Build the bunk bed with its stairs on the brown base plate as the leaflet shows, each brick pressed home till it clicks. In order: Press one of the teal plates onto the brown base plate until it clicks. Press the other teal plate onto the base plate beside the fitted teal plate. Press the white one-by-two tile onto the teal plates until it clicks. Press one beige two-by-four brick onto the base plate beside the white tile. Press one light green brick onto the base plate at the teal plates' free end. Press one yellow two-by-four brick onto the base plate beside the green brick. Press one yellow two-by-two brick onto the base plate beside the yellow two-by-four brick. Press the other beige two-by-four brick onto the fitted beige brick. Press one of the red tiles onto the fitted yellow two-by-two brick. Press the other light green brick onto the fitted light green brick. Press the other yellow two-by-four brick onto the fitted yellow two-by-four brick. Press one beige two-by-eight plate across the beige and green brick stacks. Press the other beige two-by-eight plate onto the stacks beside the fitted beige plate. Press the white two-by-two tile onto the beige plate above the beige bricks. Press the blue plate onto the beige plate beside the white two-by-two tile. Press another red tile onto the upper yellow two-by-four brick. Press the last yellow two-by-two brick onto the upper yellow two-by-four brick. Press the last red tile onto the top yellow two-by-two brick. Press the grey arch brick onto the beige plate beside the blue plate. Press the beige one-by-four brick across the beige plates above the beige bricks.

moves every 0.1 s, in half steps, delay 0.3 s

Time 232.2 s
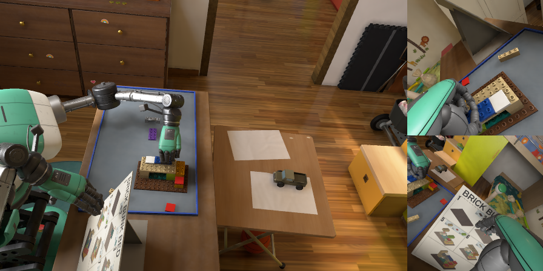C545 R441696376500600501600500503096t515488623i521606624m504606625r487607622l472604602e401702310 L493743455500600494500506600000t517460606i519449607m507456572r490460564l479461557e430729521

L501540503510502504500t503483491i502516491m500500497r500499497l500499498
L500538500518502504500i501514492m500500497l500499498
L504538498524500503500m500500497r500499497l500499498
L507536497524500503500
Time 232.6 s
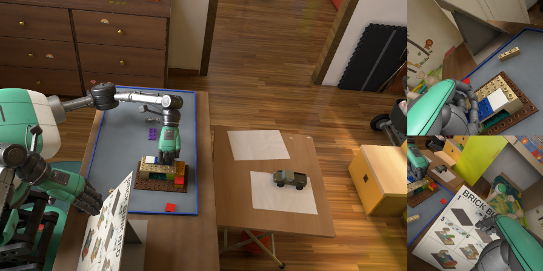C545 R440696376501600501600499503096t515488623i521606624m504606625r487607622l472604602e400702310 L493744456501600491500509600000t517459604i522450605m507456569r490460561l479460555e429731522

L507518497518500502500t504489495i502508495m500500501r500500501l501500500
L507498497t502501500i499496500m500501505r500502503l500501502
L507486500496498500500t502509504i498488502r500501506l500501503
L502476501487500499500t502510502i498487502l501503504e494488506
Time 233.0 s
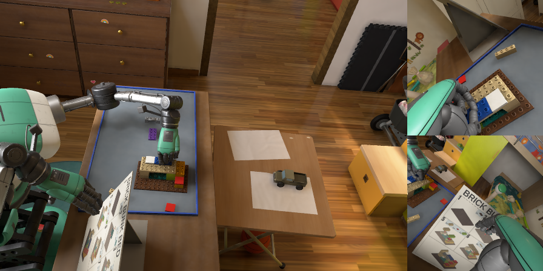C545 R440696377501600501600499503096t515488623i521606624m504606625r487607622l472604602e401702310 L493744456501600503501497600000t516459604i520450605m507456565r490458558l478459553e431728519

L496480502488500500500m500500502r500500504
Lt500504500m500500502l500501503
L500504500m500499504r500500502
hold
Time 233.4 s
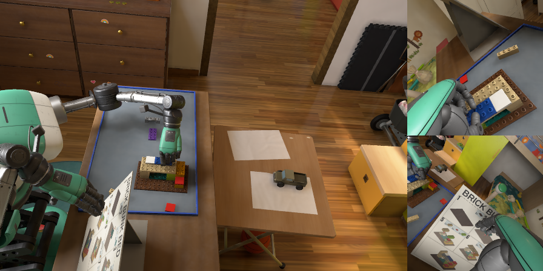C545 R441696376500600501600500503096t515488623i521606624m504606625r487607622l472604602e401702310 L494742455500600502501498600003t517466606i518440607m507457570r490460563l479460556e431727518

Ll500499501
hold
L499498506498498499500t499506500i499495500
L498490515498494499500t499511501i499489500
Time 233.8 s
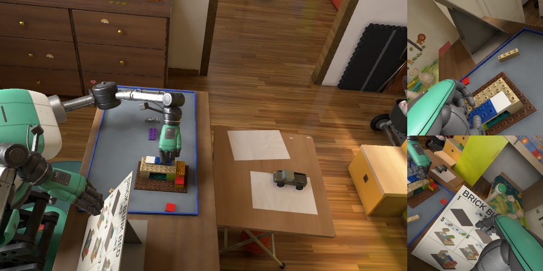C545 R441696376500600501600500503096t515488623i521606624m504606625r487607622l472604602e400702310 L494741456500600500501500600008t517470606i518436607m507456574r491460566l479462559e431726518

L497486536500486500500t499511500i499489500
L495488562502474501500
L491496584500466500500
L491502595500462500500
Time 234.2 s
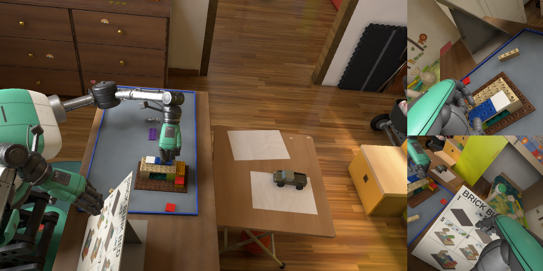C545 R441696376500600501600500503096t515488623i521606624m504606625r487607622l472604602e400702310 L493739457500600500499500600017t517475607i517431608m507456574r491460566l479461559e430726520

L491506600500460500500e444498557
L491508600500460500500e442496553
L491510600500460500500e443498547
L491512600502460501500
